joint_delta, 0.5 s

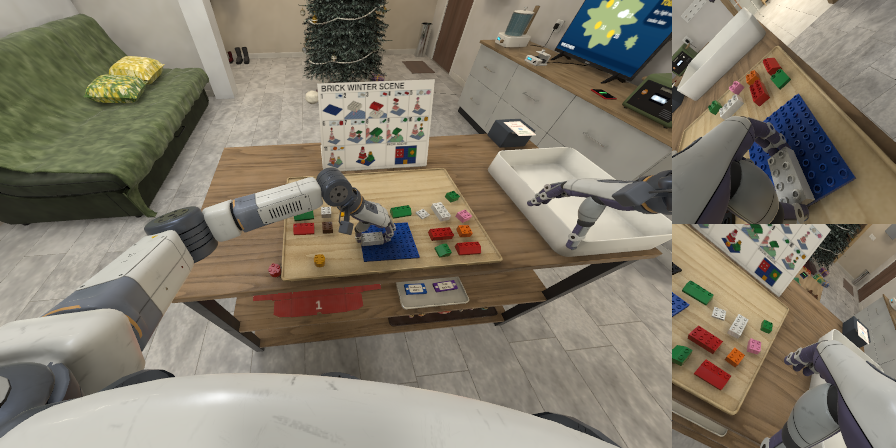R joints 81 94 -76 116 -96 58 -166, 470 -430 993, 0 0 -100, 98 18 0, 96, tips 15 -12 123, 21 106 124, 4 106 125, -13 107 122, -28 104 102. L joints 61 21 -74 90 75 -57 -20, 509 -66 830, 1 -4 -100, -15 99 -4, 57, tips 15 -9 125, 23 -82 125, 7 -81 124, -10 -42 56, -22 -42 51. Torso joints 659. Base. Head 5 51. Camera 123 7 1365, 62 5 -78, 9 -100 0

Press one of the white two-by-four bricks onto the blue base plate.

R499500499500499499500500 L514496497505495476517485t504456488i499520497m499520494r500500500l500500500 T501 B500500500
